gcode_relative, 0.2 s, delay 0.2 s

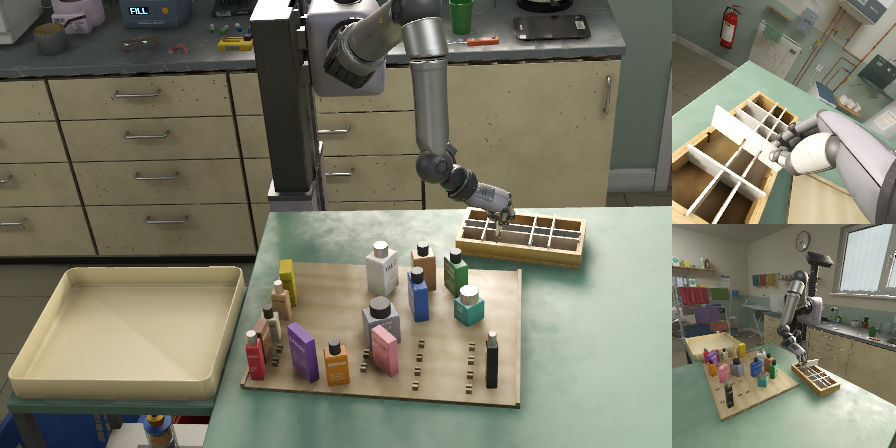R 367 -411 87, 16 31 -94, 96 -25 8, 0, tips 13 35 103, 19 45 105, 5 44 105, -9 37 46. Base. Camera 268 -1876 1102, -13 81 -57, 99 10 -8

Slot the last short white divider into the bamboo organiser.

G91 G1 X-2.4 Y0.8 Z-3.8 A-0.7 B-2.2 C2.0 S0.1
